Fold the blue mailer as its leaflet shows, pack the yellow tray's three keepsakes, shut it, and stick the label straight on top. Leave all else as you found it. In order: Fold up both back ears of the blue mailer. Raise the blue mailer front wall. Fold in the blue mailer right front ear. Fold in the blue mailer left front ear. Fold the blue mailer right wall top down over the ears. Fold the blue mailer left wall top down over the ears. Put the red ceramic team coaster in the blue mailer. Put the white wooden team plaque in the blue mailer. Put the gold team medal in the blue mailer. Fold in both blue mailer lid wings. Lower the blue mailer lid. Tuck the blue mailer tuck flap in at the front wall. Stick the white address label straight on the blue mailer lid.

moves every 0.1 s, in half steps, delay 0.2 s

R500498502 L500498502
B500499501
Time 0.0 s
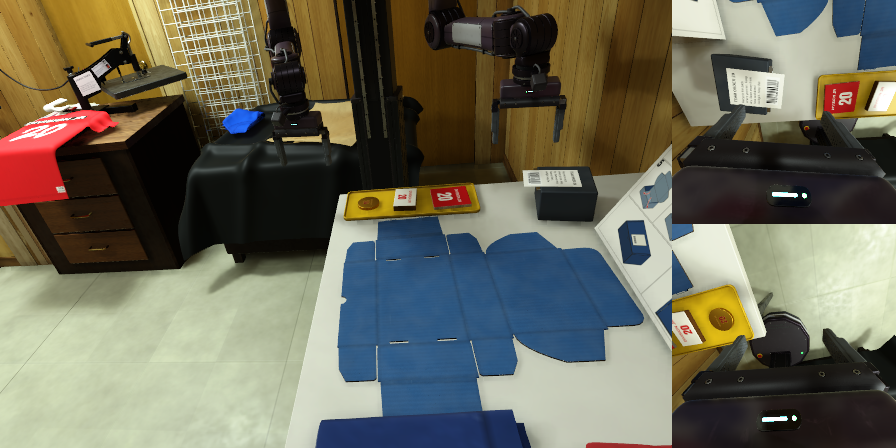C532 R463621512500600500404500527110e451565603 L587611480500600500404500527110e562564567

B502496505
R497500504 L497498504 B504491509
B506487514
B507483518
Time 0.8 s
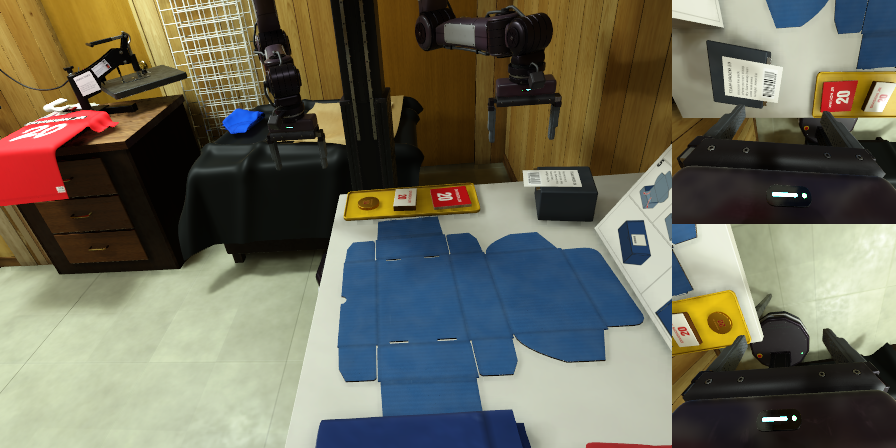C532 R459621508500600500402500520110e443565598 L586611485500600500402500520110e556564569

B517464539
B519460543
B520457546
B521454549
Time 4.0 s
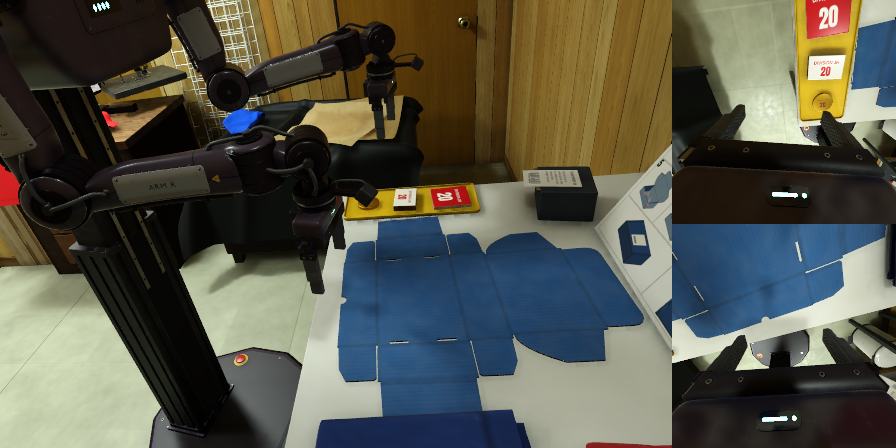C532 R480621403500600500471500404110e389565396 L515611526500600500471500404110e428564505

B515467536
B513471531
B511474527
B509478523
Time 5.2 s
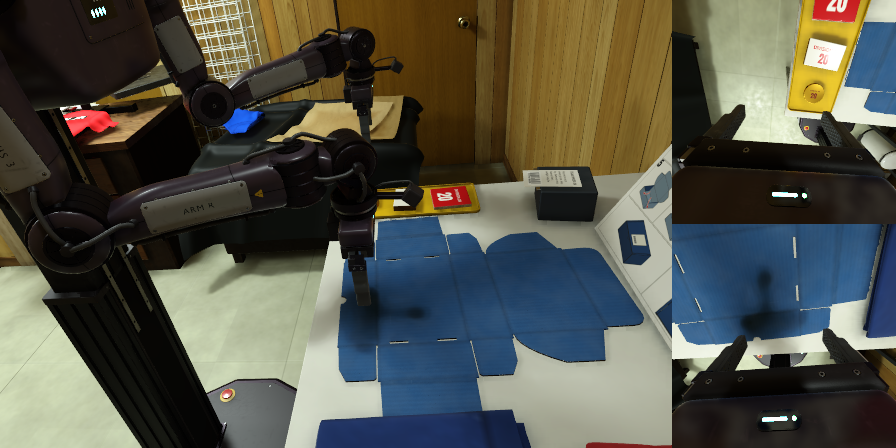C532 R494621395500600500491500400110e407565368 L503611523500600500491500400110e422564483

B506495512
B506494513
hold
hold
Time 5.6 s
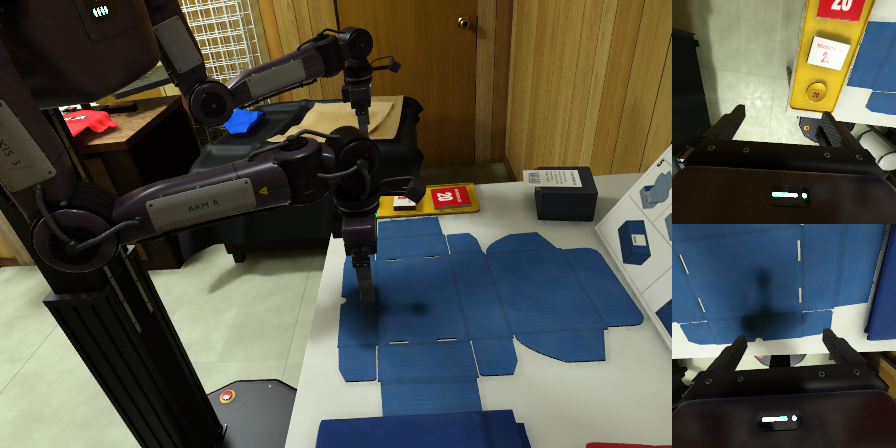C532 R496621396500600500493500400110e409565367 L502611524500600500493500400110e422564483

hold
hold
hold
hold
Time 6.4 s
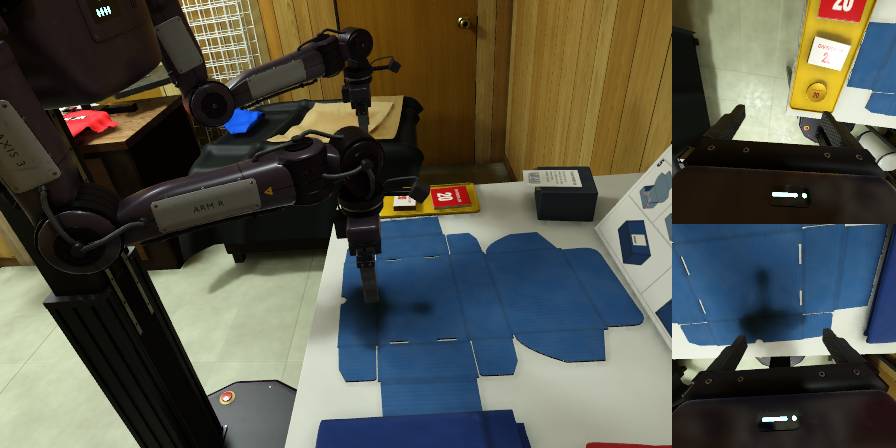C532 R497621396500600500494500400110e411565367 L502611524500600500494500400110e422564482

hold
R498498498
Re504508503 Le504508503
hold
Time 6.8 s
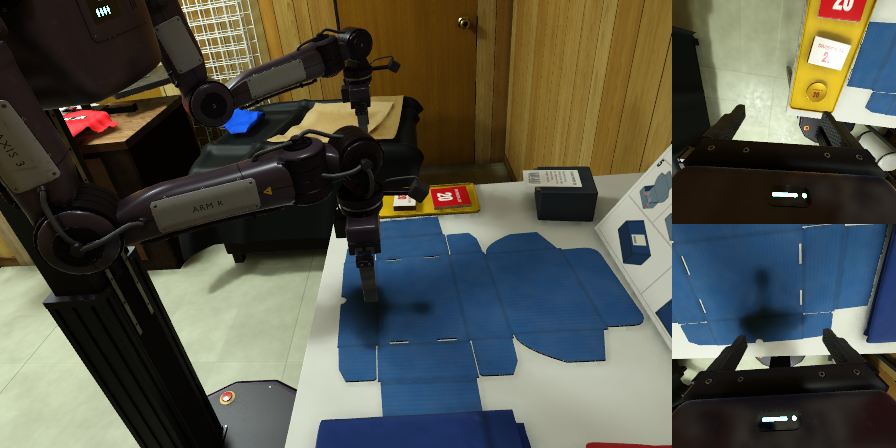C532 R496621396500600500494500400110e411565367 L502611524500600500494500400110e422564482

hold
hold
hold
hold
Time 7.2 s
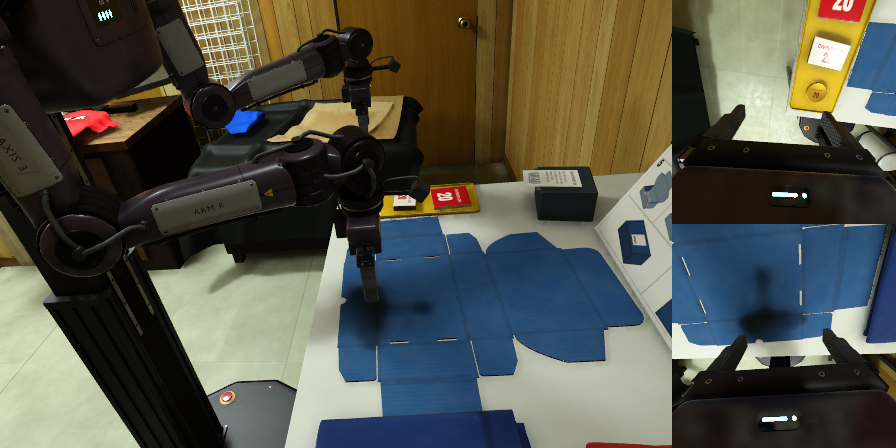C532 R497621396500600500494500400110e411566367 L502611524500600500494500400110e422565482

L498498498
hold
Re504506501 Le504506501
hold
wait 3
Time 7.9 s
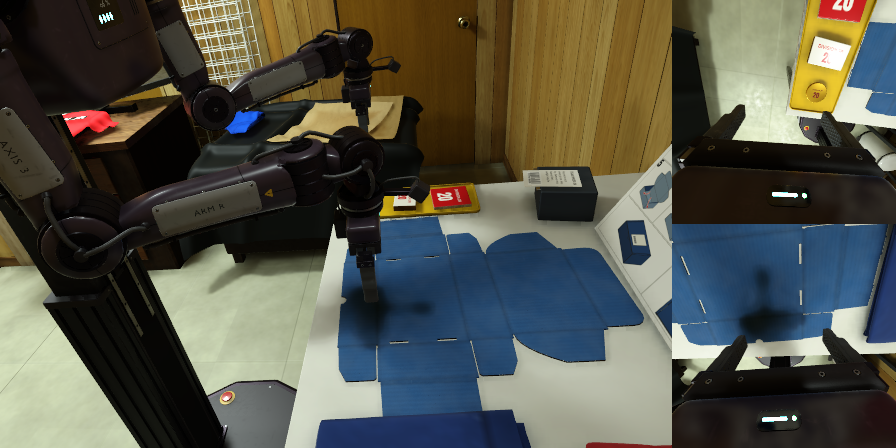C532 R497621396500600500494500400110e411567367 L502611524500600500494500400110e422566482

R498500498
R505504493
R521510481498500498500
R540516468496500497500
R555524453494500497500
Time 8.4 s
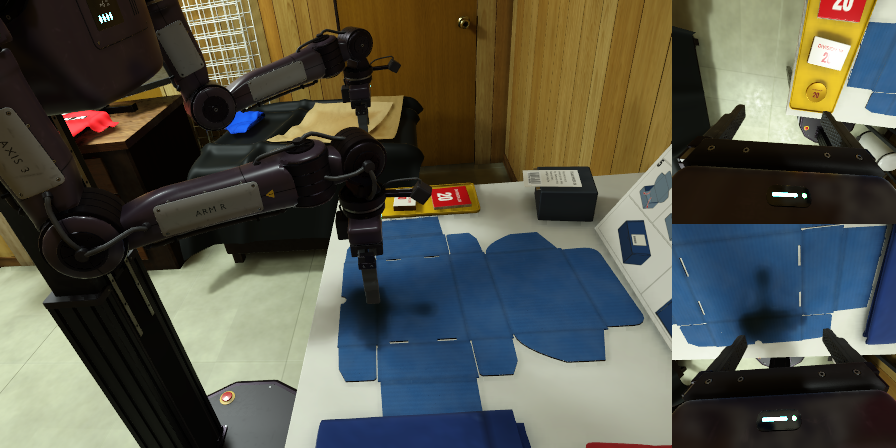C532 R498622395500600500494500400110e411567367 L502611524500600500494500400110e422566482

R569528439495500495500
R577526430495500493500
R580522424495500493500
R581518420495502493500
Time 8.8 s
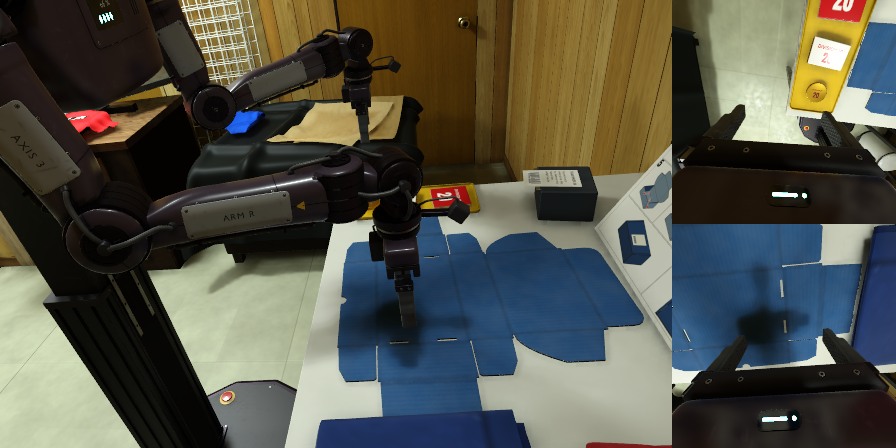C532 R512628384503600496494496400110e421565365 L502611524500600500494500400110e422566482

R574514423497502493500e570470494
R565508430497500493500e564468495
R555504440e558468492
R545500451499500496500e550470492
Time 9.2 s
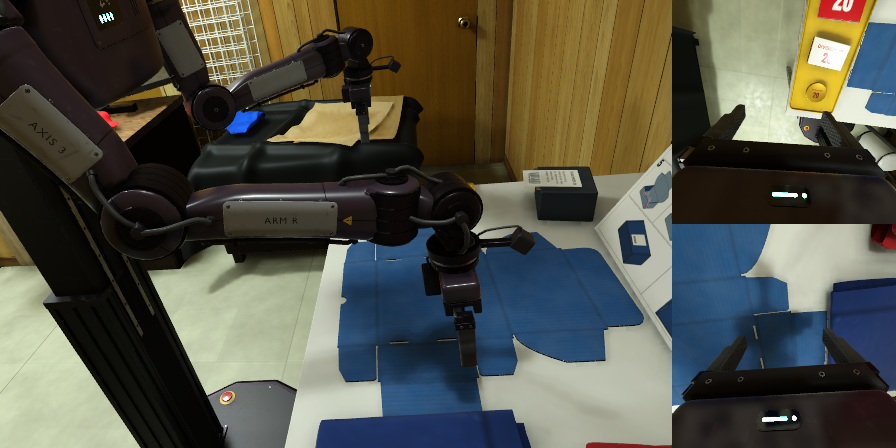C532 R529632367506600493493493400110e435560363 L502611524500600500494500400110e422566482

R532498465501500496500e538474494
R520498477501500496500e527480496
R506498487
hold
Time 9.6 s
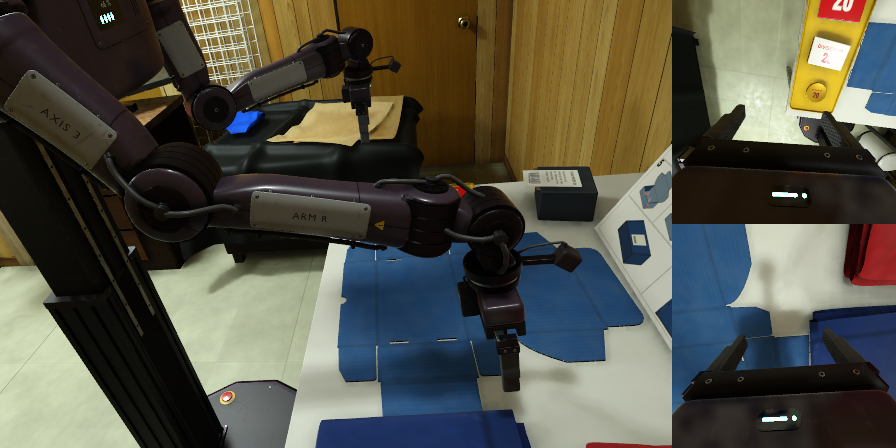C532 R539633358509599492493493400110e445554361 L502611524500600500494500400110e422566482

hold
R498498500
hold
hold
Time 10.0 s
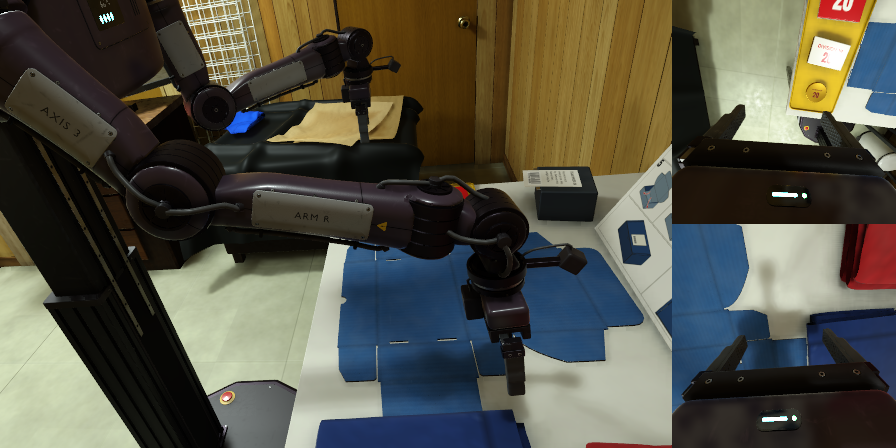C532 R540633357510599492493493400110e446553361 L502611524500600500494500400110e422566482

hold
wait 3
L498498498
L508502489
L525512472498500498500
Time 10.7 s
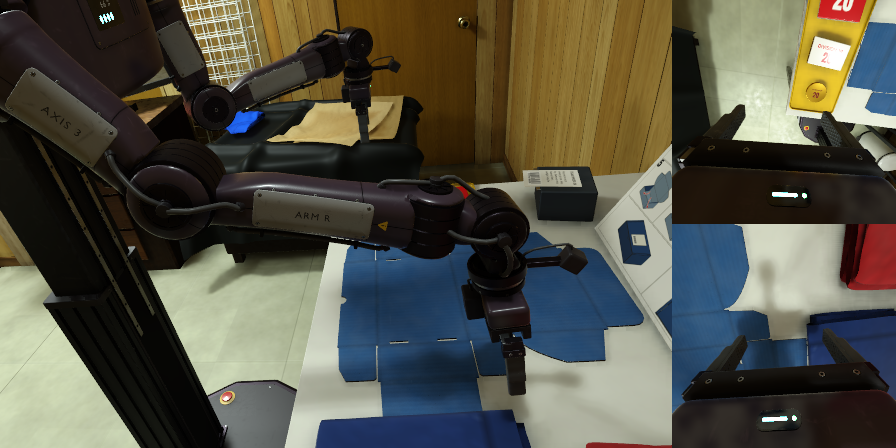C532 R540633357510599492493493401110e447553361 L502611524500600500494500400110e422566482

L547522451496500497500
L567532426496502497500
L581536406497502495500
L588538391497500493500
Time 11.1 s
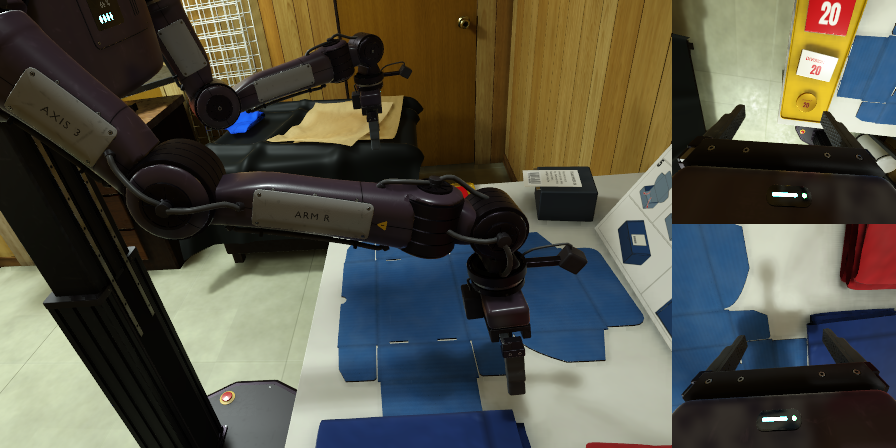C532 R540633357510599492493493401110e447553361 L510615516501600498493498400110e425566482

L585536381
L580534378501502494500
L570532384503502492500e560472484
L558528396505500493500e557470487
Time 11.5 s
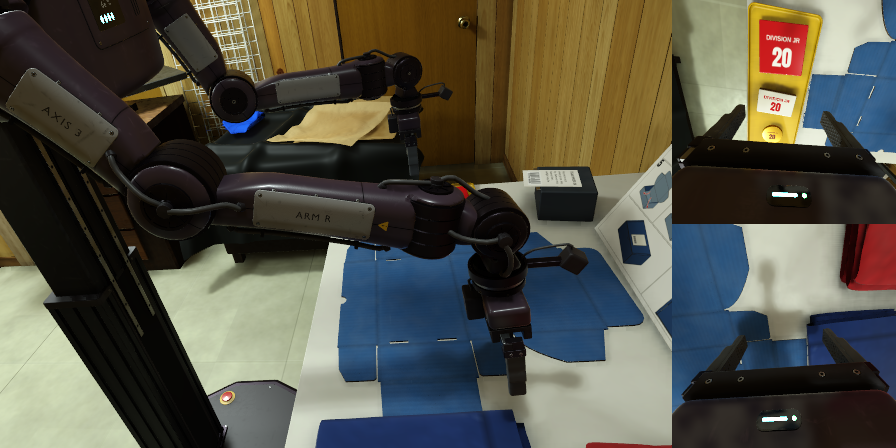C532 R540633357510599492493493401110e447553361 L530624492503600497493497400110e436562479

L547524417507498493500e553470487
L537520435507498493500e547472486
L528514454507498493500e540474489
L517508470505498495500
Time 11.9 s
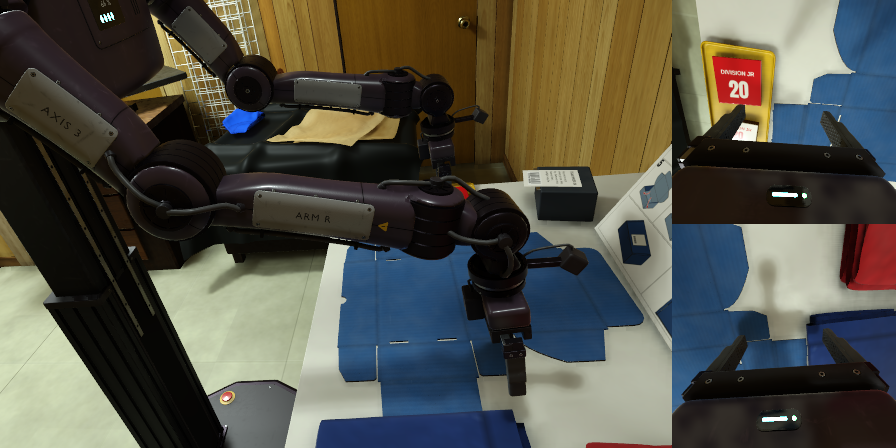C532 R540633357510599492493493400110e446553361 L543631471508600502493503400110e448557476

L509504485503500496500
L501502494502500498500
L498498498500500498500
hold
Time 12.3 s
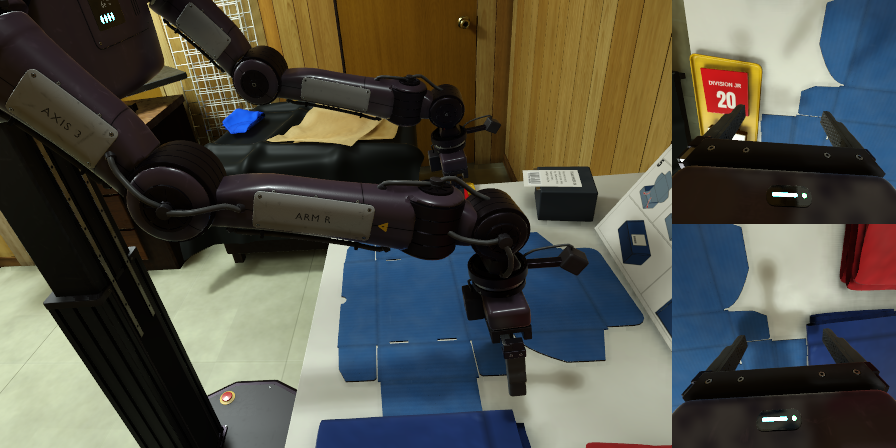C532 R540633357510599492493493400110e446553361 L547633466510599506494507400110e454553474

hold
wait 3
L494494501
hold
hold
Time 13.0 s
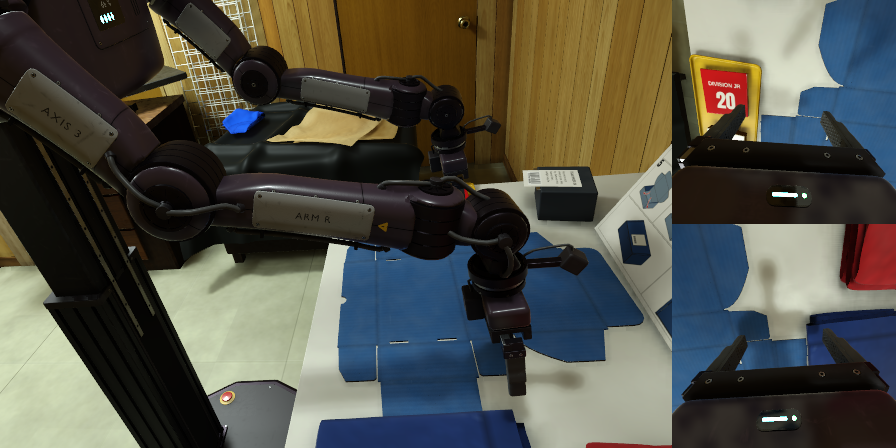C532 R540633357510599492493493400110e446553361 L547633466511599506494507400110e453553474

hold
L498498500
hold
R496496499 L498496500
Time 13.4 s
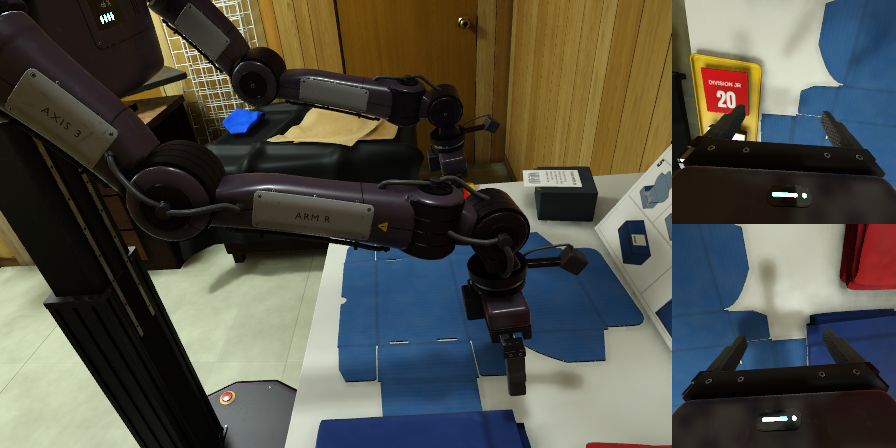C532 R540633357510599492493493400110e446553361 L546632466511599506494507400110e453553474

Re502512500 Le504510501
Re500526498 Le502526502
Re500532498 Le500532502
Re500532500 Le500532502
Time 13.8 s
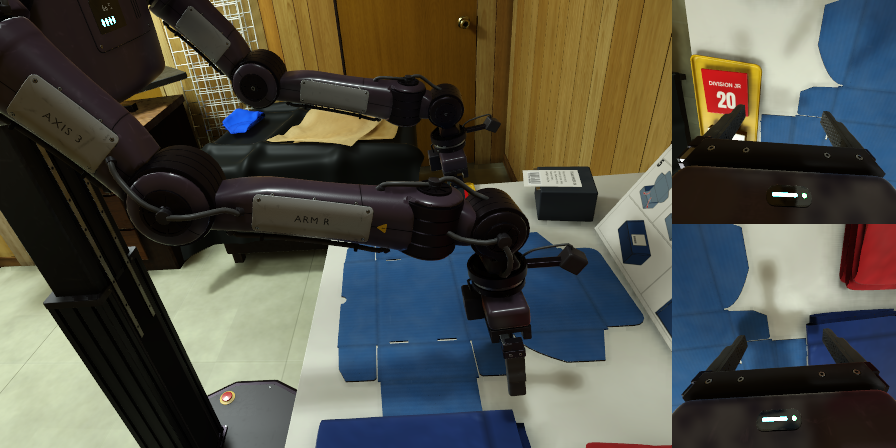C532 R540633357510599492493493400110e446555361 L547632466511599506494507400110e453555474

Re502536500 Le502536502
Re502536498 Le502536500
Re504532499 Le504532501
Re506526499 L496498499e504526501
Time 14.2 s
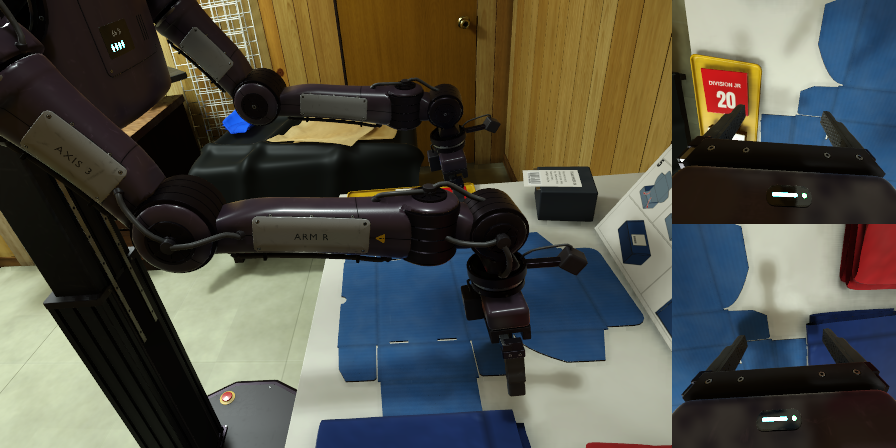C532 R540633357510599492493493400110e444564360 L547632466511599506494507400110e451564475

R498500502e506518499 Le506518499
Re508510499 L496500501
hold
hold
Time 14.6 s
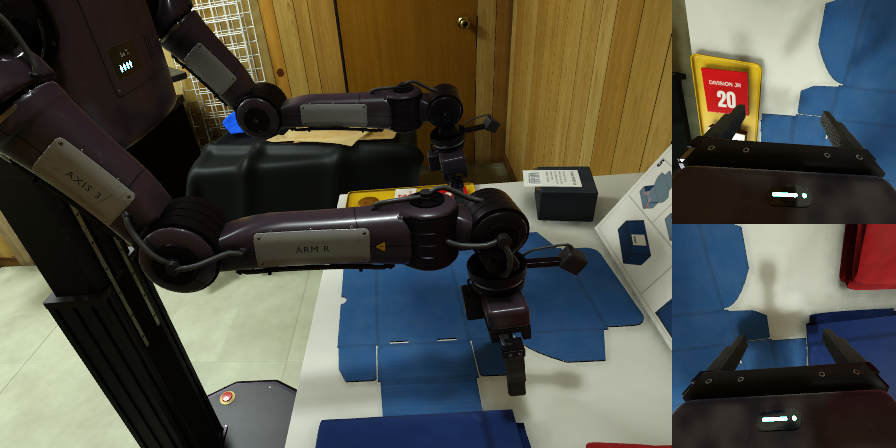C532 R540633357510599492493493400110e443571360 L546632466511599506494507400110e450571475

L498498500
hold
hold
R496530501501500506460 L498532498501500508460
R495560503502502514460 L499564496502500514460
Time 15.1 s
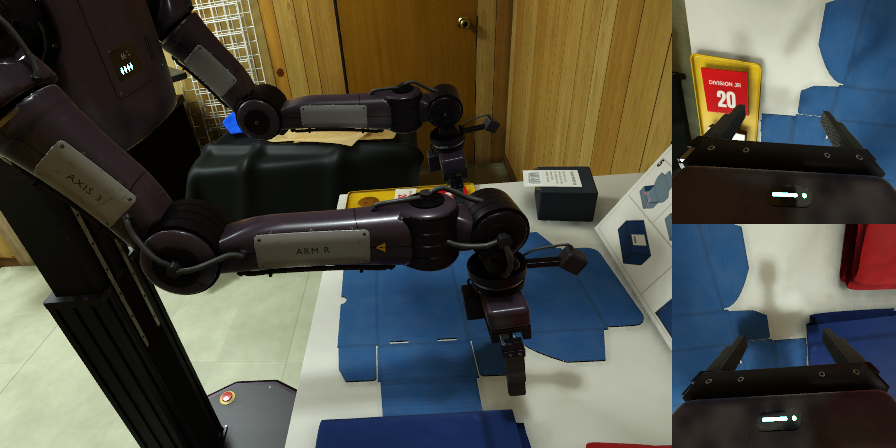C532 R540633357510599492493493400110e443571360 L546632466511599506494507400110e450572475

R501568508498502514460 L501570492506500513460
R501560508494500509500 L499558492509500510500
R495534503495500505460 L495532495
R493506503498500500460 L492506499502500500460
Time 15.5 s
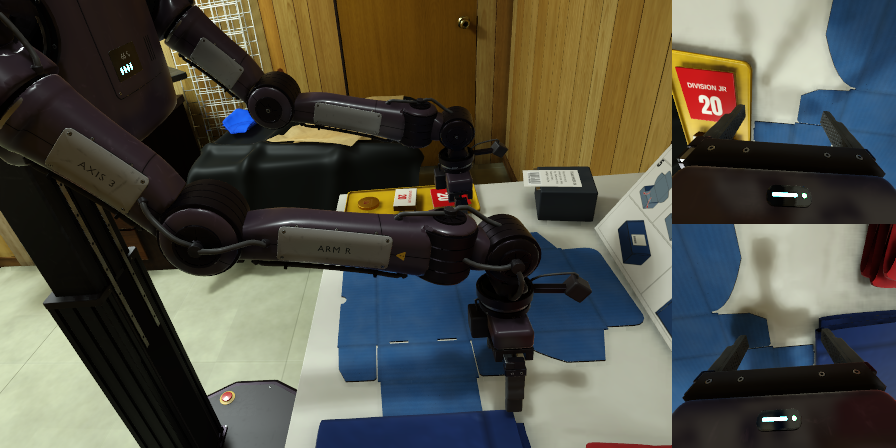C532 R540645358501600491493491401099e450566361 L547645465501600509494509401107e458566473

R491500503500498498460 L494496501500500498460
R494500501502500500460 L496498501500500500460
R496500501502500500460 L498498502500500500460
R498500502500500500460 L498496500500500500460
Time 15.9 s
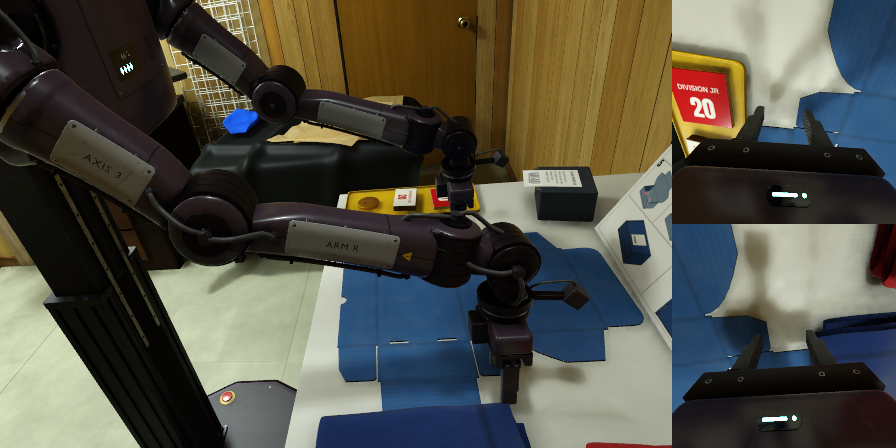C532 R539648358499599489493489401055e453564362 L546648464501599511494511401049e461563471

R496500501500500500467 L496498501
hold
hold
hold
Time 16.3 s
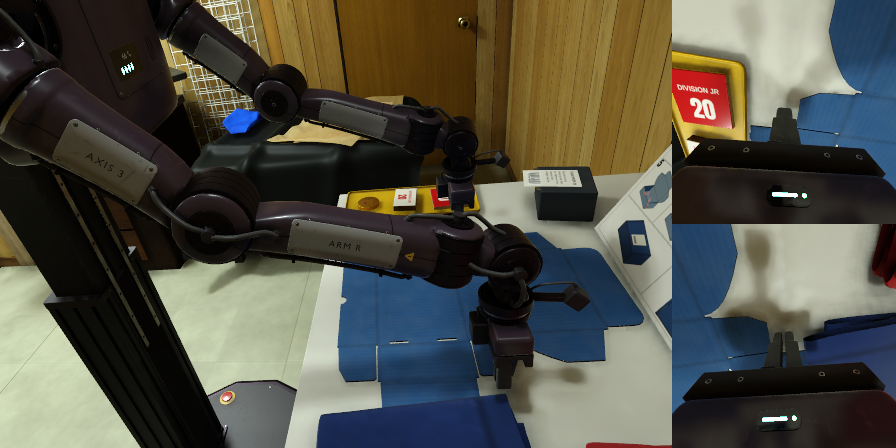C532 R540648359499599489493489401000e454563362 L547648464500599511494511401000e461562471

R496496499
R494494499
R492492499 L494498501
hold
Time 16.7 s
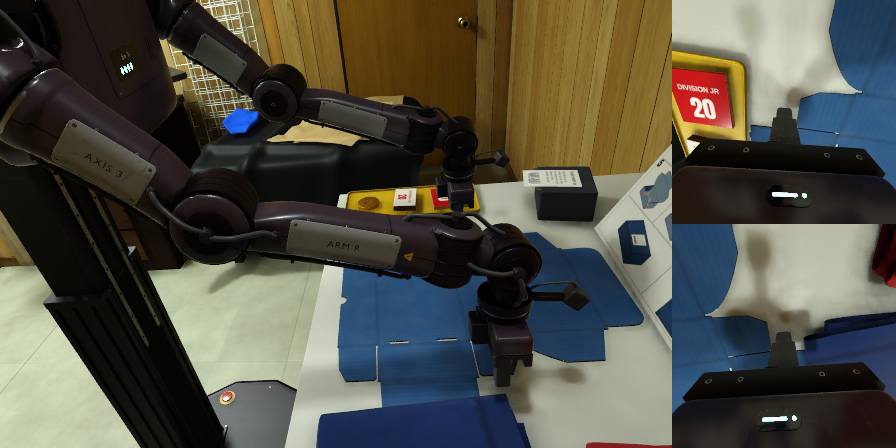C532 R540648359499599490493490401000e454563362 L547648464500599511494511401000e461562471

L494496501
hold
hold
L496498501
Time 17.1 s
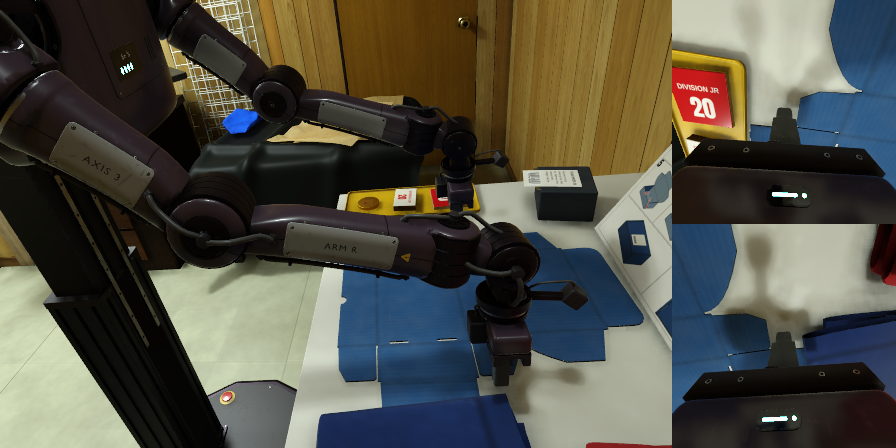C532 R539648358499599490493490401000e452564362 L546648464500599511494511401000e461563471

R496498499e512484502 Le513482496
Re516472503 Le517470495
Re518466503 L496496499e519464493
R496496501e516472503 Le517470495
Re512482502
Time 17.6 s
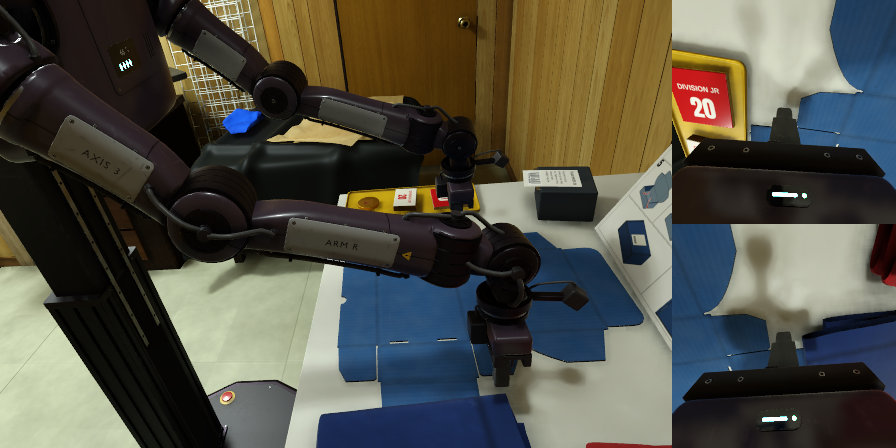C532 R539648358499599490493490401000e453563362 L546648464500599511494511401000e462561471

hold
hold
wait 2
Le509490506
hold
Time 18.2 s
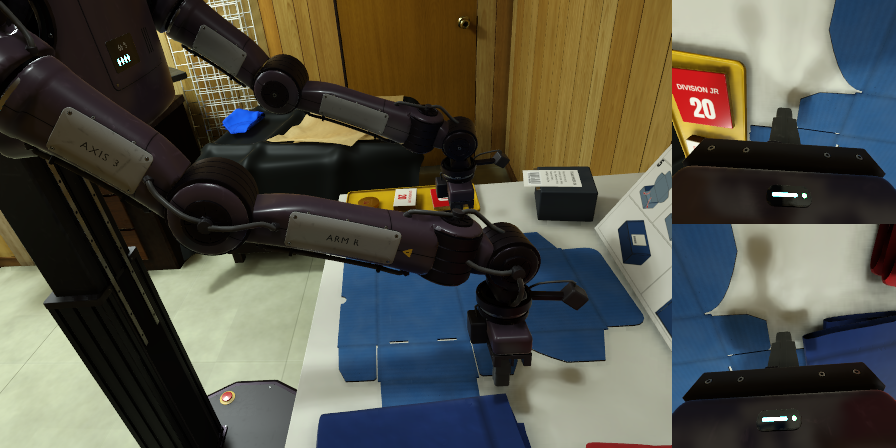C532 R539648358499599490493490401000e454560362 L547648464500599511494511401000e463558471

hold
Re511488494
R496502501 L494498497
R499516508 L493512491498500498500
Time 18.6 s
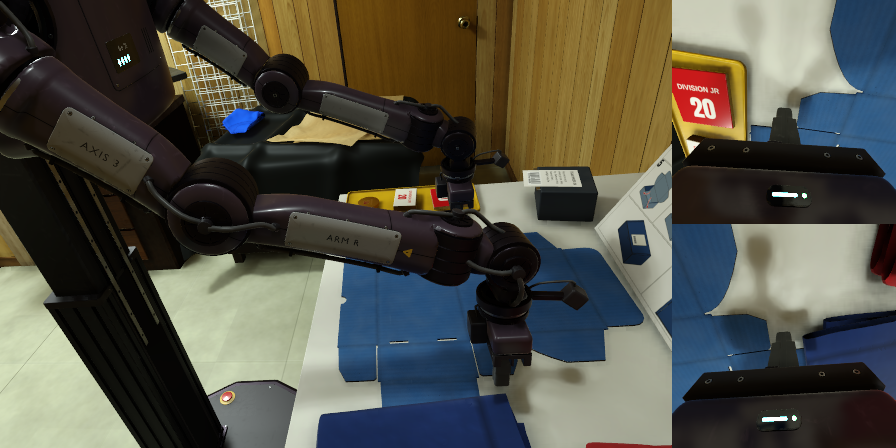C532 R539648359499599490493490401000e454560362 L547648464500599511494511401000e463558472

R499524518500498498500 L492522486
R499516518 L494514487
R496504513 L494502489
R497504520 L493504483
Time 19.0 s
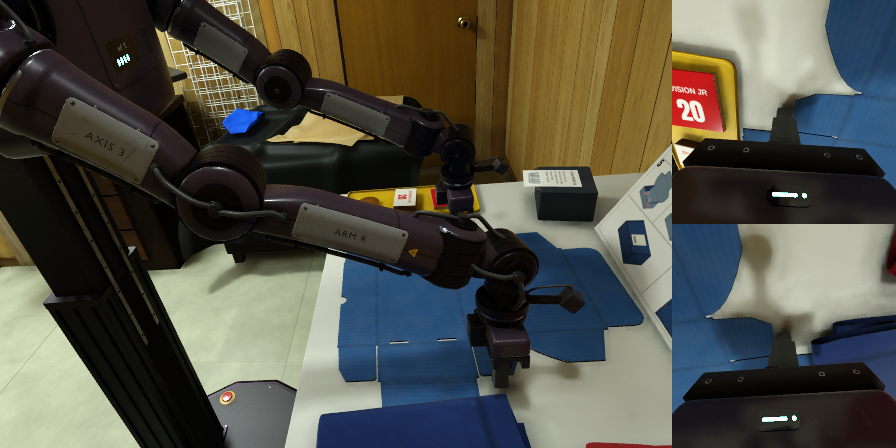C532 R540651360500599489494489401000e458557363 L546651462501599511494511401000e465556470

R494502521 L493500483
R488492520 L487490484e480524511
R479480519 L476478486
R466468519 L464468488
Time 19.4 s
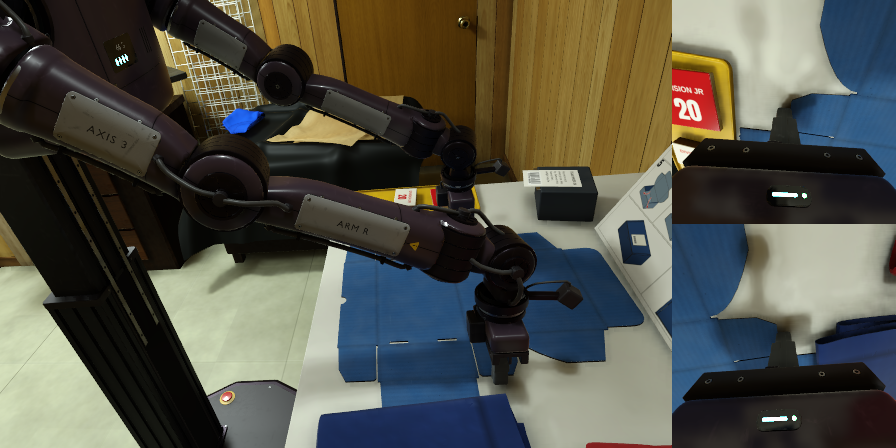C532 R540651362500599488493488401000e459554364 L546651461501599511494511401000e467554469

R456466523 L452466484496502499500
R449470528 L446470481
R449472526 L446472481
R451478528 L449476479
